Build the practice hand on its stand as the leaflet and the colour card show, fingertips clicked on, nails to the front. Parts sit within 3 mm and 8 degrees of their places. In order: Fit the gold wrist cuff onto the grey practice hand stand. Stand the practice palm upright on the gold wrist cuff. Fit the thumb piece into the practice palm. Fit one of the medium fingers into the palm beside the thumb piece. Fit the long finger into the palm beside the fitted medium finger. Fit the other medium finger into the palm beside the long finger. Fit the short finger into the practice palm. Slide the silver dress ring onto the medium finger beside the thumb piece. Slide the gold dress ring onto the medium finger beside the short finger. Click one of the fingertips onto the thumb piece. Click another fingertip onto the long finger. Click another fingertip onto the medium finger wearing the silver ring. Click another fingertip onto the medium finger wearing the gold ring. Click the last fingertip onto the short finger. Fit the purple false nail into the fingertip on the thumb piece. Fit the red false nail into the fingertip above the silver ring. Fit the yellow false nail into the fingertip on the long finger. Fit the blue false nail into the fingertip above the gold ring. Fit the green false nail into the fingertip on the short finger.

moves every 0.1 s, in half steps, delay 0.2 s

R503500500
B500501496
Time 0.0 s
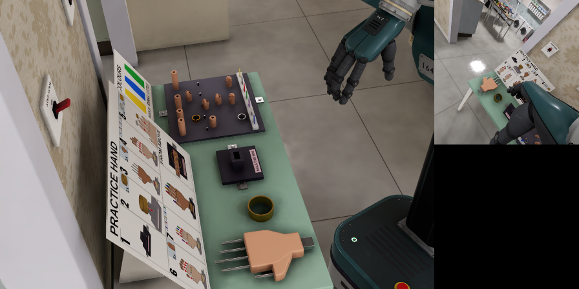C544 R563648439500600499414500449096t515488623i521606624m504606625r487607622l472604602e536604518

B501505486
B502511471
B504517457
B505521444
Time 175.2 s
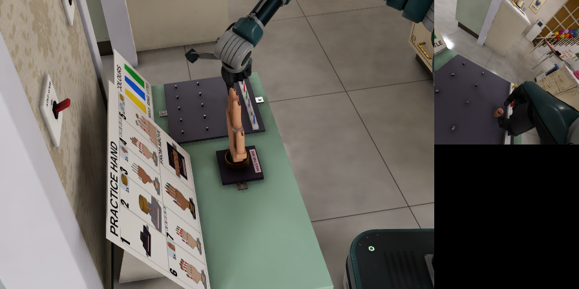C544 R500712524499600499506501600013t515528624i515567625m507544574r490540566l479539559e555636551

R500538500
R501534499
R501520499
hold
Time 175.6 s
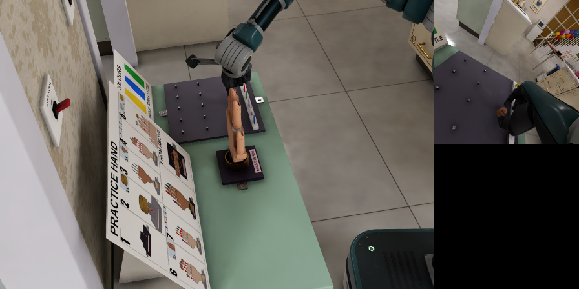C544 R499717524499600499505501600013t515528624i515567625m507544574r490540566l479539559e555639551

R501498499
hold
Rt500502500i500499500
Rt500504500i500496500
hold
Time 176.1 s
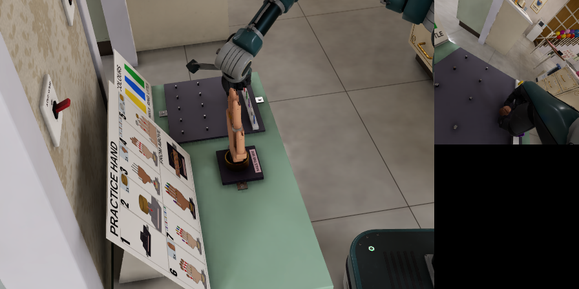C544 R499720524499600499505501600013t515528624i515567625m507544574r490540566l479539559e554641550

Rt500503500i500496500
Rt500503500i501496500
Rt500503500i501496500
Rt500503500i501496500
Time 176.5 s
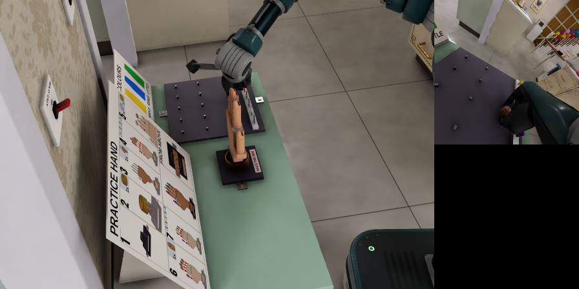C544 R499720524499600499505501600007t515532624i515563625m507544574r490540566l479539559e554641550

Rt500505499i500495499
Rt501516494i502485494m500500498r500500498l500500498
Rt503526489i504475488m500500497r500500497
R503494497501498499500t503527488i505474488m500500497l500500497
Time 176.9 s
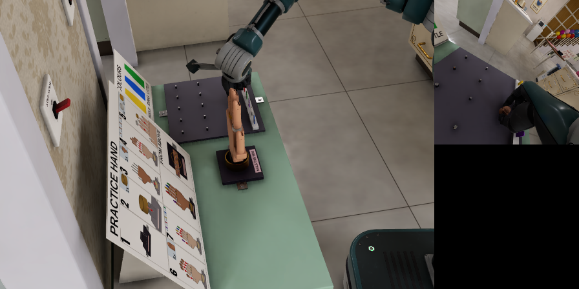C544 R499720524499600499505501600005t515533624i516561626m507544574r490540566l479539559e554641550

R502470493501494499500t503527489i504474488m500500497r500500497
R502446487500488500500m500500497r500500497l501501498
R502442476499476501500m500500497l501501498e510466505
R504454466500466500500m500500497r500500497l501501498e508466500
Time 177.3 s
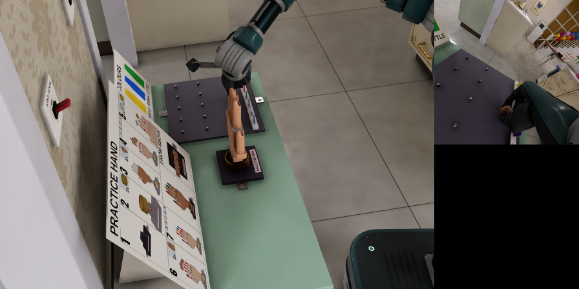C544 R499717524500600499502501600002t514535624i516559625m507544570r490540562l479539556e554640550

R503464462500460500500e507472499
R502466460500460500500t505527488m500500497r500501497l500500498
R503464462500460500500
R503464462500458500500m500500497l500500498
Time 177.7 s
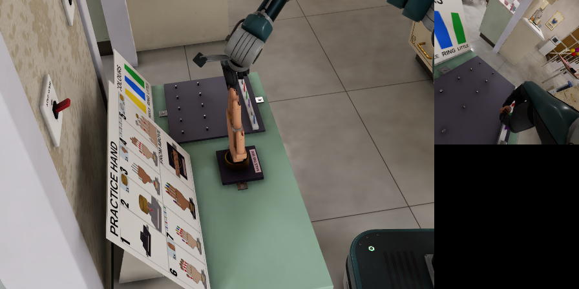C544 R500708517500600499478501597002t514535624i516559625m507544567r490540559l479541554e556633551

R503464462500458500500
R503466462500460500500m500501498r499501499l500501499
R503464462500460500500e510480505
R503466462500460500500e511478506
